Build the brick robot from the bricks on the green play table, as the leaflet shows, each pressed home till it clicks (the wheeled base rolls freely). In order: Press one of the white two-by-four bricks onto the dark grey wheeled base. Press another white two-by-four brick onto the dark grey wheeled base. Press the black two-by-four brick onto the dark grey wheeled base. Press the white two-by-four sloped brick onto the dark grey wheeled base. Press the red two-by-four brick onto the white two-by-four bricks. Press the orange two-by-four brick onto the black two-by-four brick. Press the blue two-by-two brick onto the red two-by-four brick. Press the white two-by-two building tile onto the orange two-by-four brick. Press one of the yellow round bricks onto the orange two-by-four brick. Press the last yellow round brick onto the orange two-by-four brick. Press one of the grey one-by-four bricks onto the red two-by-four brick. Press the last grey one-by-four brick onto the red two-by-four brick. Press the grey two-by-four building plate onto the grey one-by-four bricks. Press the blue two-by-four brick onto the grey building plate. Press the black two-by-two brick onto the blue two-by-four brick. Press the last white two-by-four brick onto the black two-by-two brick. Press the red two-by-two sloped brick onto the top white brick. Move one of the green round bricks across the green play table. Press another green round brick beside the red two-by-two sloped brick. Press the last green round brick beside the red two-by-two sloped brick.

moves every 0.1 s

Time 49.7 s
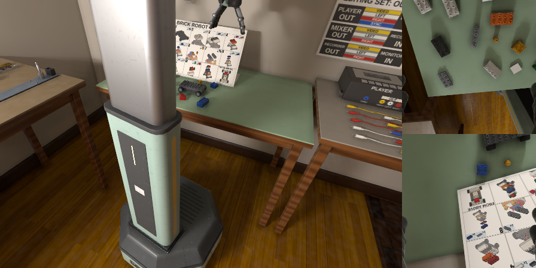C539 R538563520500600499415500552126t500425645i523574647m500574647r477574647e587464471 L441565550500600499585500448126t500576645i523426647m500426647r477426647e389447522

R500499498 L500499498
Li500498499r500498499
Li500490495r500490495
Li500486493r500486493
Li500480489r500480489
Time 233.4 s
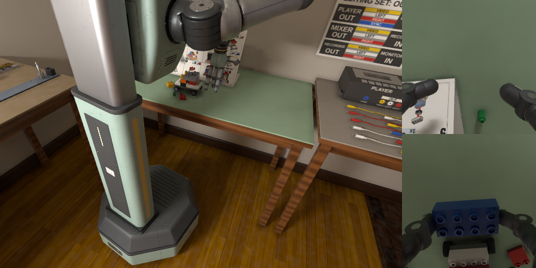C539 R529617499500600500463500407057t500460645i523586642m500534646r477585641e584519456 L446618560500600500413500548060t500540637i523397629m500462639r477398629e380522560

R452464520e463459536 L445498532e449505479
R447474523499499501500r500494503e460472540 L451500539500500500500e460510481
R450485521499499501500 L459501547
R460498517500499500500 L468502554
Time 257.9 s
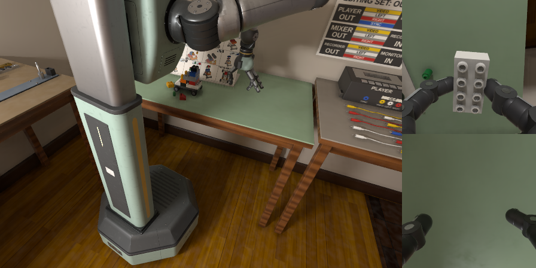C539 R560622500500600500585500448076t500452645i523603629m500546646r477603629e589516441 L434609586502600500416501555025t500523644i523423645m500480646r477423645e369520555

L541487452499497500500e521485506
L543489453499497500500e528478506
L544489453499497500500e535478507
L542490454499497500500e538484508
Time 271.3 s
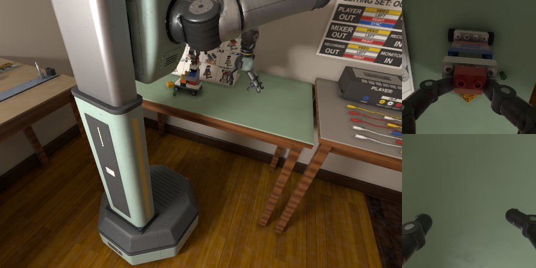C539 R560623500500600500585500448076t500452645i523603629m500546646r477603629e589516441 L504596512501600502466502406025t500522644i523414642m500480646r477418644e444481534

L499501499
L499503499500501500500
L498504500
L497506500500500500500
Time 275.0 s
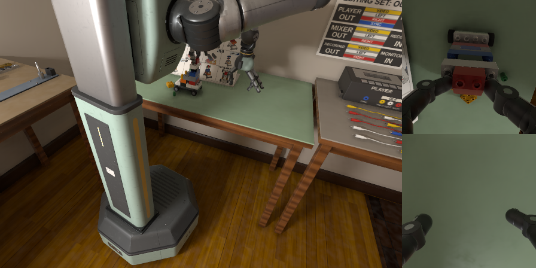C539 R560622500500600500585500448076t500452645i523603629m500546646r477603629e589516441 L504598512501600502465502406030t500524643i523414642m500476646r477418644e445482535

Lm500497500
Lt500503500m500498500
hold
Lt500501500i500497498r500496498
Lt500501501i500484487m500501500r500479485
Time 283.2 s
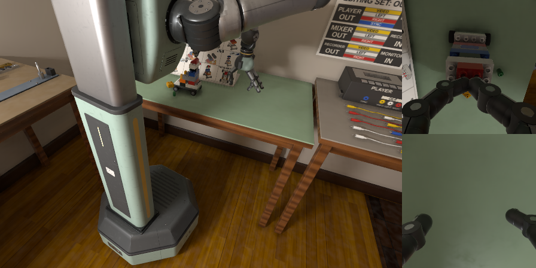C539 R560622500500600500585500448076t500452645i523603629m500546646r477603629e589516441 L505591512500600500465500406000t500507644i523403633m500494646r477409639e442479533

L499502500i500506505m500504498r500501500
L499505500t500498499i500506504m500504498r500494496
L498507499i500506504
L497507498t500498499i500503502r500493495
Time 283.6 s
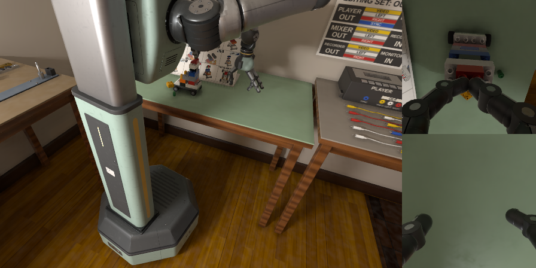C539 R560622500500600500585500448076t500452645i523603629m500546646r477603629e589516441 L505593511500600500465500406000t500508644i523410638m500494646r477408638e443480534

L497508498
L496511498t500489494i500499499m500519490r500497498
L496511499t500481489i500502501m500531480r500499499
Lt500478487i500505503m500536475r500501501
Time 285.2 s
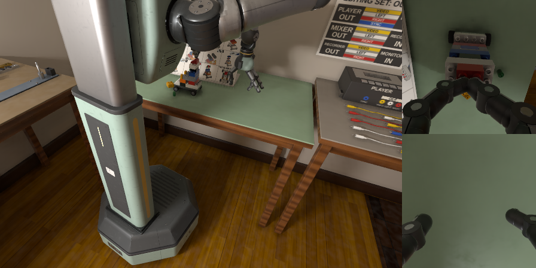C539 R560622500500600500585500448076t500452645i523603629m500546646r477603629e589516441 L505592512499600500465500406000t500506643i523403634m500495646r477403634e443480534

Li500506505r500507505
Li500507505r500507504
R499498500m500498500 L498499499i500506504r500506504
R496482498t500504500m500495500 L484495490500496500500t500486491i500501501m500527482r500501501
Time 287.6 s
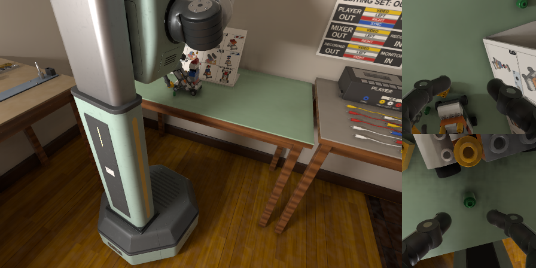C539 R478628497504600497585495447036t500472645i523602629m500526647r477603629e536511496 L454597563505599491563504578037t500528645i523397629m500474647r477398629e381503554

R501509498 L482507538497461503500
L482507538497461503500
R500499499 L481508537497462503500
L482508536498462503500
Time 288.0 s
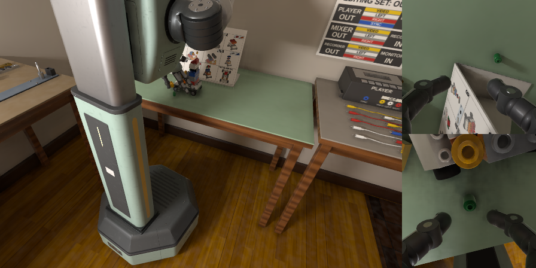C539 R478629496504600497585495447036t500472645i523602629m500526647r477603629e535513497 L445601580506599489508510599037t500528645i523397629m500474647r477398629e377509555

L482509535497461504500e502508504
L484510532497460504500e506507505
L486510531497460504500
L488512527497459504500
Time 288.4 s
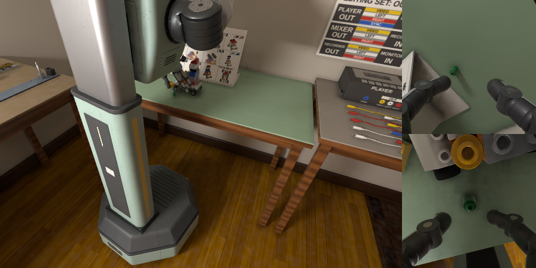C539 R478629496504600498585495447036t500472645i523602629m500526647r477603629e535513497 L439605595507599488449514585037t500528645i523397629m500474647r477398629e378513557

L491513523496459504500
L495514517496459505500
L501515511496459505500
L510518503496459505500e513511507
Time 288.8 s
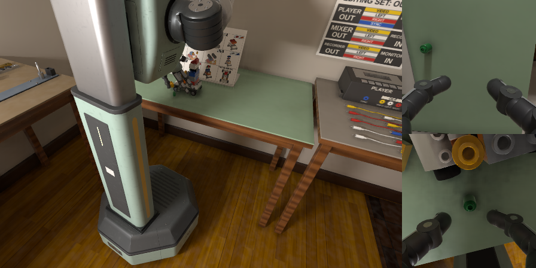C539 R478629497504600497585495447036t500472645i523602629m500526647r477603629e535513497 L437611602508599486411513544037t500528645i523397629m500474647r477398629e382519560

L519520494496460505500
L530523483496464504500
L538525474497469504500
L535525474498477503500
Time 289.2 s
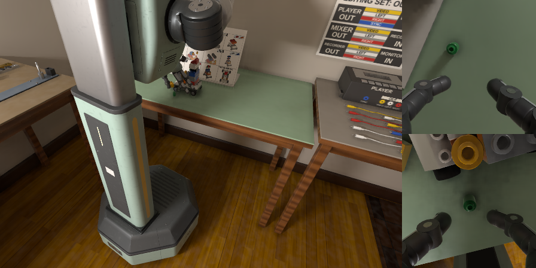C539 R478629496504600497585495447036t500472645i523602629m500526647r477603629e535513497 L451623594508599485401506487037t500528645i523397629m500474647r477398629e388525563

L528524478499486501500
L516516486499493500500
L505505494
hold
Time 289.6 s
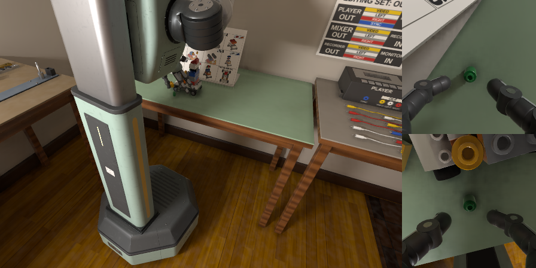C539 R478629496504600497585495447036t500472645i523602629m500526647r477603629e535513497 L457629590509598485403505477037t500528645i523397629m500474647r477398629e392530565

L500499498
hold
hold
R501500499 L501499499
R502500498 L502499498
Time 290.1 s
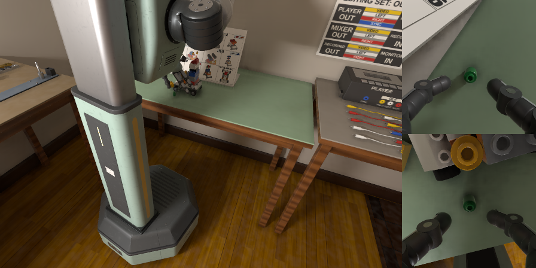C539 R478629496504600497585495447036t500472645i523602629m500526647r477603629e535513497 L457629590509598484403505477037t500528645i523397629m500474647r477398629e392530565

hold
hold
hold
L499505499500499500500t500498500m500503500
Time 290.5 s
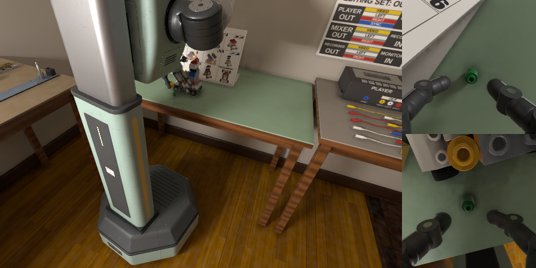C539 R479629496504600497585495447036t500472645i523602629m500526647r477603629e535513497 L457629589509598484403505477037t500528645i523397629m500474647r477398629e392530565

L499512499t500496500m500505500
L499513499
L500510499501500500500t500496500m500505500
L500505498t500496500m500505500
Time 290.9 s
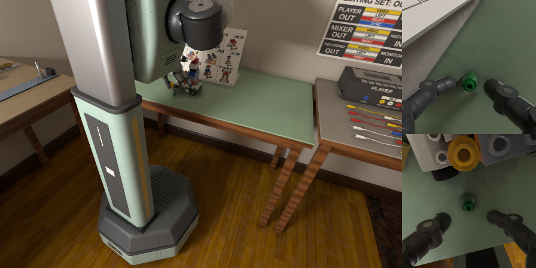C539 R479629496504600497585495447036t500472645i523602629m500526647r477603629e535513497 L457635589509598485403505477027t500524644i523397629m500479647r477398629e392533565

Lt500496500m500505500
Lt500496500m500505500
Lt500496500m500505500
Lt500496500m500505500
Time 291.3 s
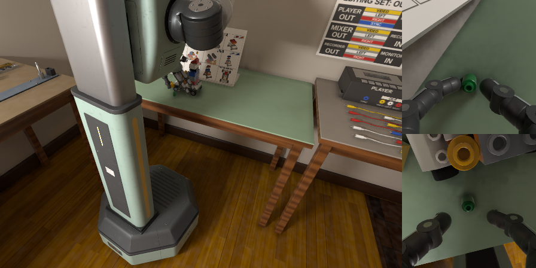C539 R479629496504600497585495447036t500472645i523602629m500526647r477603629e535513497 L457635589509598485403505477017t500520644i523397629m500485647r477398629e392533565

Lt500496500m500505500
Lt500496501m500505500
Lt500499501m500501500
R501496499 L500498499t500492497i500503502m500514494r500501502
R505478498 L500492499t500483492i500506505m500527485r500504503e502493500
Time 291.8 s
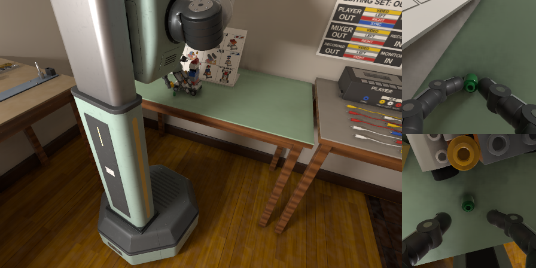C539 R479628496504600497585495447036t500472645i523602629m500526647r477603629e535513496 L457635589509598485403505477012t500518645i523398629m500488647r477398629e392533565

R511458497 L497484500t500475487i500506505m500536477r500506505
R523450496 L482473503500501500500i500506505r500506505
R536453493500500501500 L464466506500502500500t500476488i500506505m500536478r500506505
R547461492 L451466508500504500500i500507505r500506505
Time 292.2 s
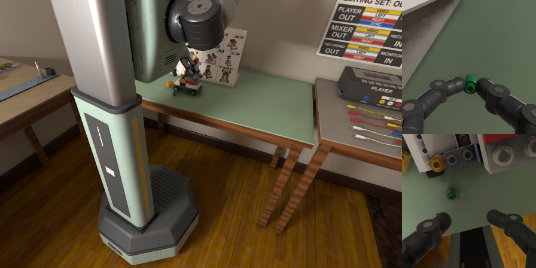C539 R489609495504600498585496447036t500472645i523602629m500526647r477603629e548499484 L449625591509598485403506478009t500516644i523405635m500489646r477404634e385527563

R555471492500500501500 L446469508500505501500i500507504r500507505
R559483492500500501500e551493446 L448468502500507501500i500507504r500507504
R562492491501500501500e547501444 L456465493500510501500i500507504r500507504e472483483
R561503490501500501500e543511448 L483465476500512501500i500507504r500507504e484478487
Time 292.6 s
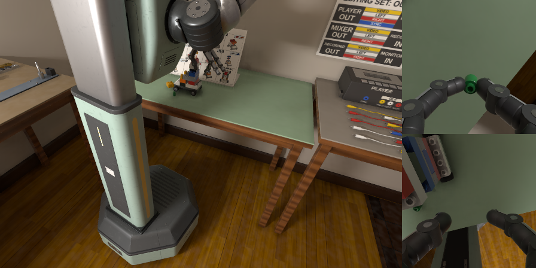C539 R511601492502600499585498447036t500472645i523602629m500526647r477603629e571495460 L429613593508598484401506487009t500516644i523412640m500489646r477411639e369522555

R560513491e537519455 L511466462500512501500i500507504r500507504e497474492
R555526492500500501500e530526466 L530473456500510501500i500507503r500507504e509478497
R546537493 L541480456499507501500e517481503
R530542496 L545484456499506500500e524485507
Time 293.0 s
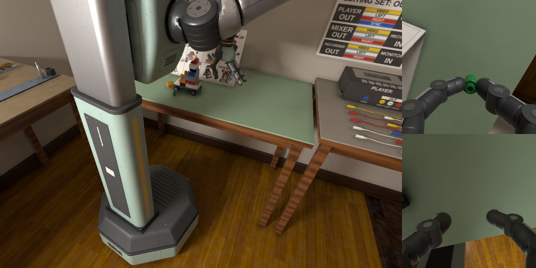C539 R538612488499600499585500447036t500472645i523602629m500526647r477603629e585506443 L437599575504599484400505504009t500516644i523421644m500489646r477420644e370513553

R515538498501500499500e511530503 L545486457499505500500e529478505
R505523499e506521503 L544488456499503500500e533477505
Re502508502 L544488455e534483505
L544490454e536487506
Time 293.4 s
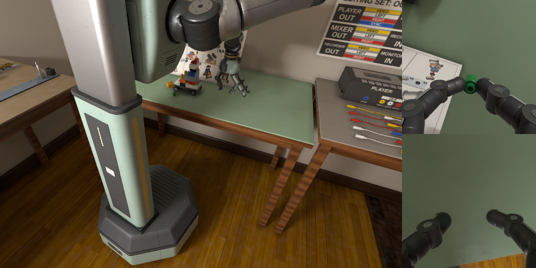C539 R542623488499600500585500448036t500472645i523602629m500526647r477603629e588515443 L454594559503599483400504509009t500516644i523422644m500489646r477421645e383504555

L544491454499501499500e539488505
L544491454
L543492454
L542493453
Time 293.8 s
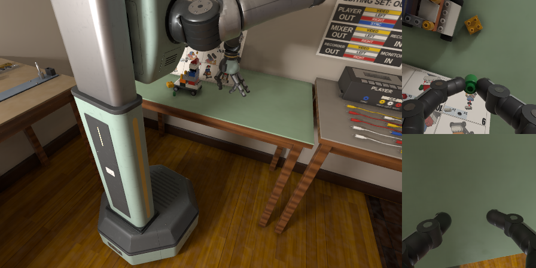C539 R542622488500600500585500448036t500472645i523602629m500526647r477603629e588514443 L475590537503599483401505509009t500516644i523422644m500489646r477421645e401499556

L542493453
L544494457
L546496464
L541502482
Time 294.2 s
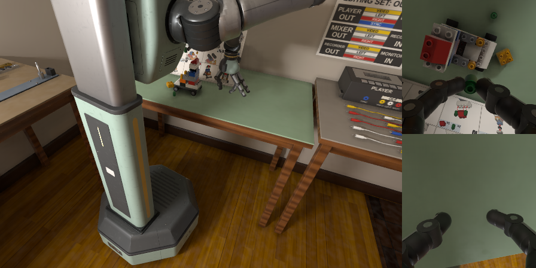C539 R542622488500600500585500448036t500472645i523602629m500526647r477603629e588514443 L495588518503599483401505509009t500516644i523422644m500489646r477421645e423497554

L532506501
L516505507
L504501503
R498499499
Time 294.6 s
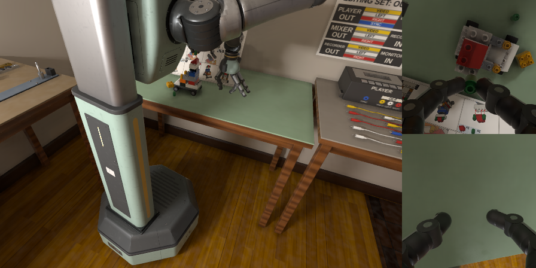C539 R542622488500600500585500448036t500472645i523602629m500526647r477603629e588514443 L504590519503598483401505509009t500516644i523422644m500489646r477421645e432499553

hold
hold
hold
R499499501 L498500500
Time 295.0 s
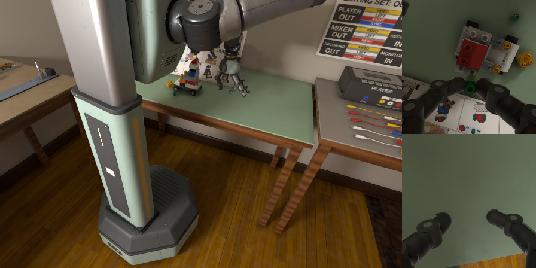C539 R542622488500600500585500448036t500472645i523602629m500526647r477603629e588515443 L504589519504598483401505509009t500516644i523422644m500489646r477421645e432499553

R498499501 L497500501
hold
hold
hold
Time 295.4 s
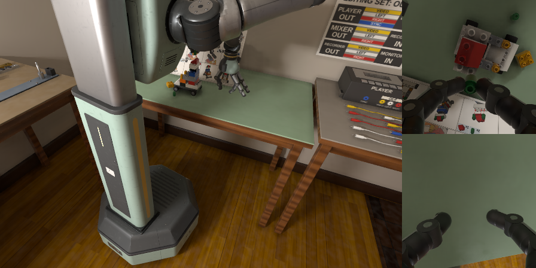C539 R541622488500600500585500447036t500472645i523602629m500526647r477603629e588514444 L504590519504598483401505509009t500516644i523422644m500489646r477421645e431499553

L499500498503500500500
L500502497505500499500
L500507497
L499512498501500500500e506503500
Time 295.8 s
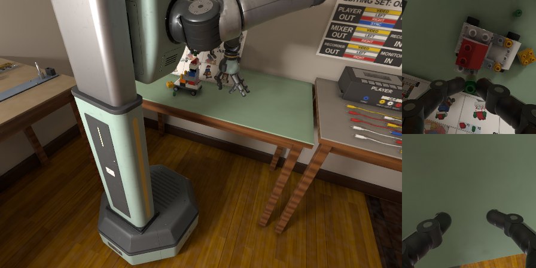C539 R541622488500600500585500448036t500472645i523602629m500526647r477603629e588514444 L504591518504599487401506510009t500516644i523422644m500489646r477421645e433499553

L498511499
L499506499
hold
hold
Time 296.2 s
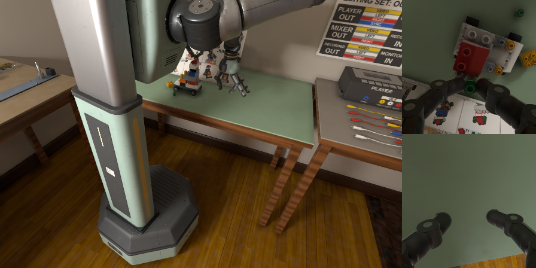C539 R542622488500600500585500447036t500472645i523602629m500526647r477603629e588514444 L504595518504599487401505510009t500516644i523422644m500489646r477421645e434500553

hold
hold
L499502500
L499504500
L499503499
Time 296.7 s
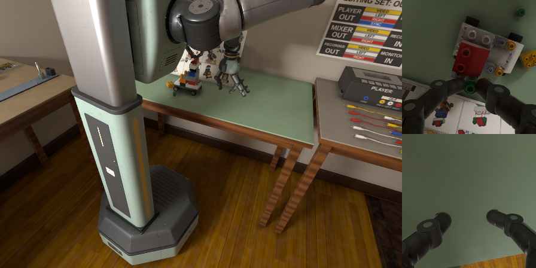C539 R541622488500600500585500448036t500472645i523602629m500526647r477603629e588514444 L504596518504599487401505510009t500516644i523422644m500489646r477421645e434500553

L499501499
L498501499
L498503499
L498505499
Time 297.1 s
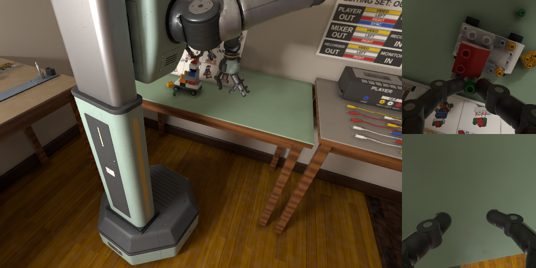C539 R541622488500600500585500448036t500472645i523602629m500526647r477603629e588514444 L504596518504599487401506510008t500515644i523422644m500489646r477421645e434501553

L498508499
hold
L497507498
Lt500483492i500500501m500525484r500501500
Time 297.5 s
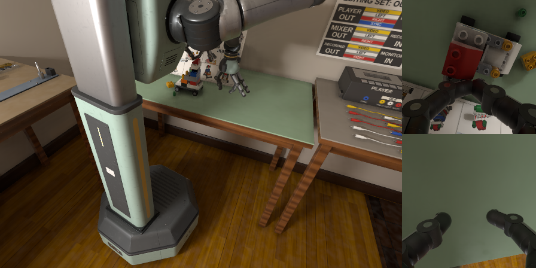C539 R542623488500600500585500447036t500472645i523602629m500526647r477603629e588515444 L504598518504599487401505510000t500510642i523422644m500499642r477421645e435502553

hold
Lt500504503i500476485m500492504r500476484
Lm500495503r500476484
Lt500496499i500483489m500507497r500483489
